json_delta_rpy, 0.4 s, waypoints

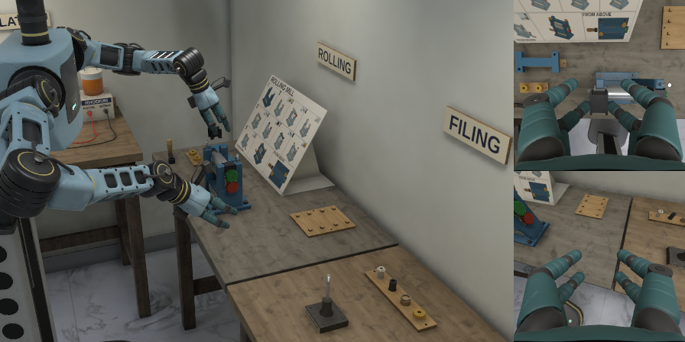R 462 -217 977, 66 38 -64, 50 -87 0, 47, tips 19 -31 131, 19 32 131, -19 31 131, -19 -31 131. L 489 233 1023, 35 9 -93, 23 -97 0, 57, tips 19 37 131, 19 -37 131, -19 -19 130, -19 18 130. Base. Camera 386 -1447 1681, 12 89 -44, 99 -13 0

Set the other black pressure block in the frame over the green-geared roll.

{"right": {"position": {"x": -0.5, "y": -0.1, "z": 0.1}, "rotation": {"roll": 0.1, "pitch": -0.2, "yaw": -0.1}, "thumb": {"thumb_x": 0.0, "thumb_y": -0.5, "thumb_z": -0.1}, "index": {"index_x": 0.0, "index_y": 0.0, "index_z": -0.1}, "middle": {"middle_x": 0.0, "middle_y": 0.3, "middle_z": 0.0}, "ring": {"ring_x": 0.0, "ring_y": -0.2, "ring_z": 0.0}}, "left": {"position": {"x": 0.0, "y": 0.0, "z": -20.0}, "rotation": {"roll": 0.0, "pitch": 0.1, "yaw": 0.0}, "grip": 0.52, "thumb": {"thumb_x": 0.0, "thumb_y": 0.2, "thumb_z": 0.0}, "index": {"index_x": 0.0, "index_y": -0.3, "index_z": 0.0}, "middle": {"middle_x": 0.0, "middle_y": 20.7, "middle_z": -8.1}, "ring": {"ring_x": 0.0, "ring_y": -19.9, "ring_z": -9.0}}}
